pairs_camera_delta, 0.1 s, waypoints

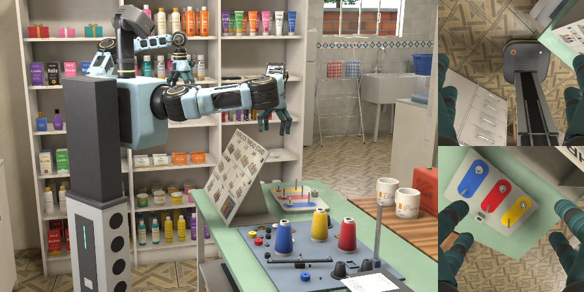R 212 -63 1800, 0 97 24, -74 -16 65, 80, tips 19 -47 131, 19 49 132, -19 49 132, -19 -49 132. L -168 -245 2068, 1 97 24, 77 15 -62, 112, tips 19 66 131, 19 -66 131, -19 -66 131, -19 66 131. Base. Camera 672, -1 -97 -24

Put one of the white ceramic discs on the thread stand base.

R: position x=+22 y=+19 z=-29 rotation rx=-0.4 ry=-2.4 rz=-0.8 grip=-12 thumb thumb_x=+0 thumb_y=+7 thumb_z=+0 index index_x=+0 index_y=-8 index_z=+0 middle middle_x=+0 middle_y=-8 middle_z=+0 ring ring_x=+0 ring_y=+7 ring_z=+0 | L: position x=+0 y=+0 z=+0 rotation rx=+0.1 ry=+0.0 rz=-0.1 | base forward=+0 left=+0 turn_left=+0.0
